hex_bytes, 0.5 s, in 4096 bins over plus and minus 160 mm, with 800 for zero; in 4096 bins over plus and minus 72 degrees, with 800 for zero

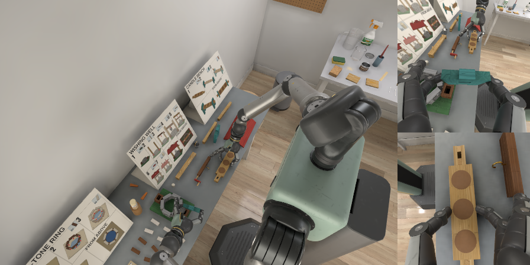R 180 1276 722, -24 87 -43, -87 1 49, 42, tips 0 -31 144, 23 94 136, 0 28 146, -23 94 136. L -21 1138 393, 33 50 80, 93 -6 -35, 75, tips 0 50 145, 23 -78 145, 0 -42 143, -23 -78 145. Base. Camera 1295, 1 81 59, 100 -1 0

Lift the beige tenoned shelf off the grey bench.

8647FF78D800800800C868007AD83180077784A80086984280077A8488247BB9227E080180286B800800800800800800800800800800800800800800800
